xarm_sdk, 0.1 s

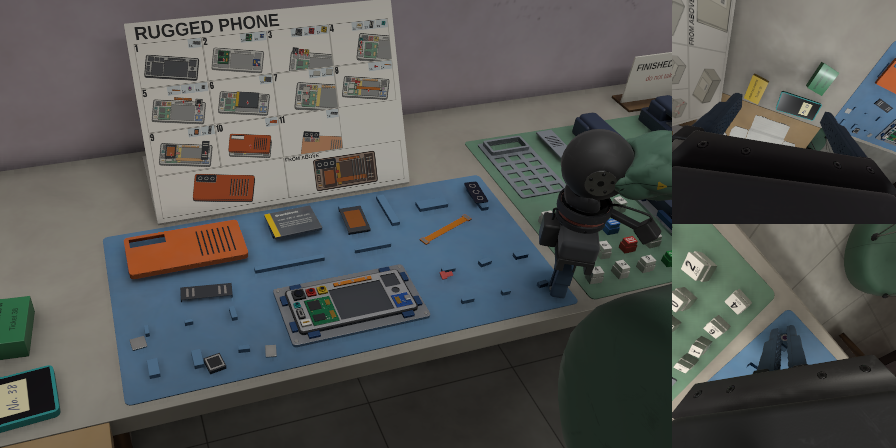R 546 -399 777, 0 0 -100, -77 64 0, 10. L 783 422 998, 0 0 -100, 0 -100 0, 110. Camera 34 266 1506, 67 -38 -64, -47 -88 4
right.set_servo_cartesian([546.2, -399.1, 776.6, 180.0, 0.0, -129.6])
right.set_gripper_position(78)
left.set_servo_cartesian([783.4, 422.4, 997.8, -179.9, 0.1, 0.0])
left.set_gripper_position(850)

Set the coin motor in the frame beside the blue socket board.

right.set_servo_cartesian([548.6, -393.6, 788.7, 179.9, 0.0, -127.0])
right.set_gripper_position(65)
left.set_servo_cartesian([783.4, 422.4, 997.8, -179.9, 0.1, 0.1])
